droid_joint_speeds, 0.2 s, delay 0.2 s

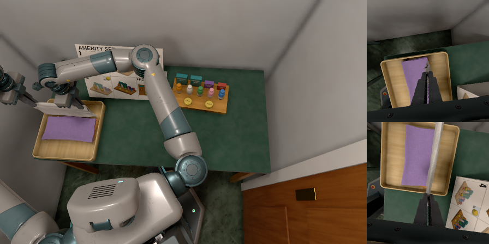R joints 100 12 -89 89 -80 93 22, 598 25 201, 0 0 -100, 82 -57 0, 5. L joints 94 28 -80 73 -90 102 100, 723 207 201, -1 0 -100, 83 -56 -1, 5. Torso joints 626. Base. Camera -9 -160 1161, 29 -18 -94, -51 -86 0

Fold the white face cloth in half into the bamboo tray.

[-0.09, 0.02, -0.05, -0.03, -0.08, -0.07, -0.06, 0.97, -0.08, -0.06, -0.03, -0.12, -0.06, -0.09, -0.07, 0.96, 0.000, 0.000, 0.000, 0.00]
